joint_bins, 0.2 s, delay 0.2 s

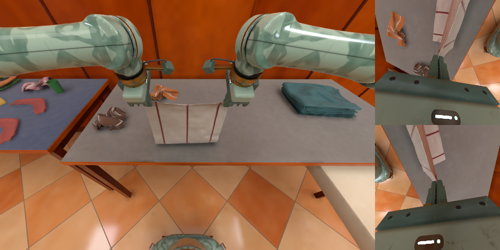R joints 113 37 -87 114 116 -109 22, 517 -133 1028, 37 1 -93, 93 -1 37, 2. L joints 118 36 -93 114 115 -104 21, 520 130 1027, 38 0 -92, -92 0 -38, 2. Torso joints 255. Base. Head 0 48. Camera 181 0 1288, 67 0 -74, 0 -100 0

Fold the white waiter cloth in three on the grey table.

132 123 132 114 125 126 118 0 131 124 132 114 126 126 118 0 128 128 128 128 128 128
